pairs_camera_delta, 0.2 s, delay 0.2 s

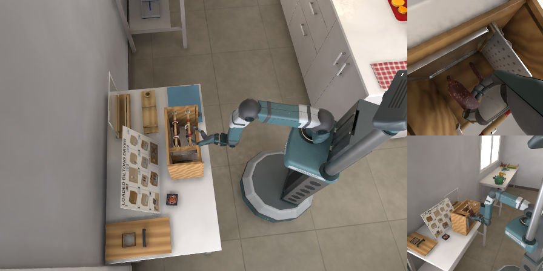R -71 -22 1651, -75 -65 10, -66 74 -11, 32, tips 16 22 124, 21 69 125, 5 69 125. Base. Camera 2426, 1 -40 -92

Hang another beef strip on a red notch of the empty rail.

position x=+2 y=+3 z=+13 rotation rx=-4.2 ry=-3.6 rz=+1.7 grip=-15 thumb thumb_x=+1 thumb_y=+12 thumb_z=-2 index index_x=+0 index_y=-8 index_z=-2 middle middle_x=+0 middle_y=-3 middle_z=-1 | base forward=+0 left=+0 turn_left=+0.0
